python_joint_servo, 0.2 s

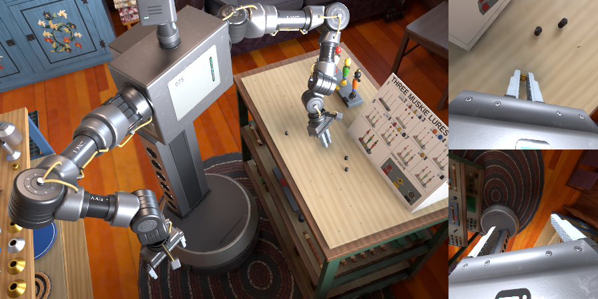R joints -41 123 21 131 -56 3 149, 366 -430 241, 0 0 -100, 0 -100 0, 110. L joints 74 56 -122 116 -31 -44 -50, 445 355 33, 41 0 -91, -1 -100 0, 15. Torso joints 808. Base. Camera 857 -604 1355, -44 41 -80, 76 64 -9
right.servo_j([-0.713, 2.139, 0.359, 2.286, -0.976, 0.052, 2.604])
right.gripper.move(0.110)
left.servo_j([1.297, 0.984, -2.131, 2.019, -0.534, -0.763, -0.866])
left.gripper.move(0.015)
torso.move(0.808)
base.move(0.000, 0.000, 0.000)

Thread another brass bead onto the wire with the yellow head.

right.servo_j([-0.712, 2.139, 0.359, 2.288, -0.976, 0.051, 2.605])
left.servo_j([1.346, 1.030, -2.121, 2.064, -0.593, -0.744, -0.848])
left.gripper.move(0.012)
